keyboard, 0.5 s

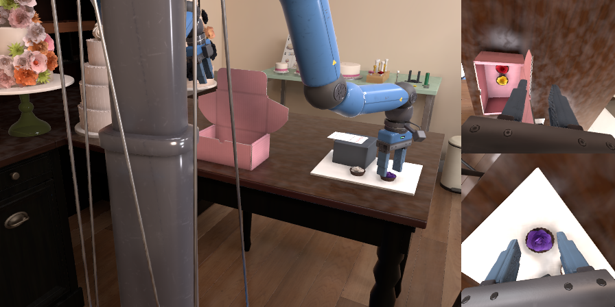R 477 473 1137, 0 100 0, -85 0 -52, 59. L -83 262 1446, 24 96 14, 48 -24 84, 36. Base. Camera 1313, 0 35 94, 100 -1 0

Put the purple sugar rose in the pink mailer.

R> f15
